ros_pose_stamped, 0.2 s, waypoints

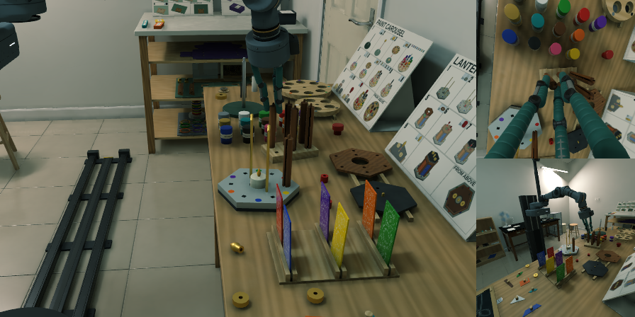R 774 114 956, 17 26 -95, 53 79 31, 24. Base. Camera 564 -1033 1360, 9 90 -43, 100 -10 0
pose: {position: {x: 0.7737, y: 0.1140, z: 0.9562}, orientation: {x: 0.288, y: 0.945, z: 0.150, w: 0.044}}
gripper: {position: 0.0240}
base: {forward: 0.0000, left: 0.0000, turn_left: 0.000}

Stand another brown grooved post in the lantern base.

pose: {position: {x: 0.7737, y: 0.1142, z: 0.9562}, orientation: {x: 0.288, y: 0.945, z: 0.150, w: 0.044}}
gripper: {position: 0.0178}
base: {forward: 0.0000, left: 0.0001, turn_left: 0.000}
